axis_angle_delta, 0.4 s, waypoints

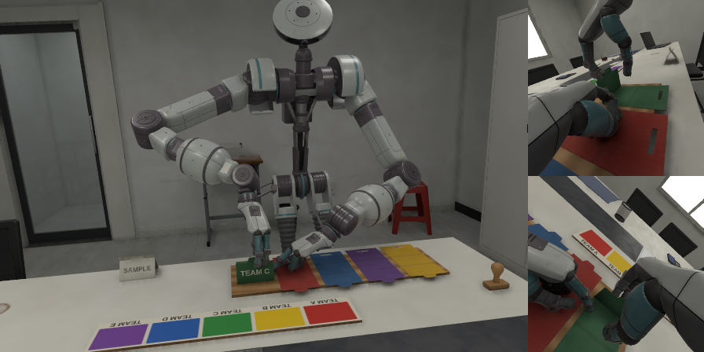R 532 -303 86, -4 -7 -100, 100 8 -4, 57, tips 21 19 153, 30 94 155, 6 97 154. L 498 -197 -6, -13 -42 -90, -58 77 -28, 0, tips 44 -96 117, 40 -136 150, 7 -50 81. Base. Camera 1549 -427 564, -97 15 -21, 16 99 -6

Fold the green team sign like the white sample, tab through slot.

right position: -4.2 -0.8 0.0; rotation: 0.29 -0.78 -0.55 14.0; gripper: 5.7; thumb: 0.0 0.0 0.0; index: 0.0 0.2 -0.1
left position: 0.0 0.0 -0.6; rotation: 0.85 0.44 0.28 2.2; gripper: 0.1; thumb: 0.0 0.0 0.0; index: -0.4 1.0 0.3; middle: 0.0 0.0 0.0
base: 0.0 0.0 0.0
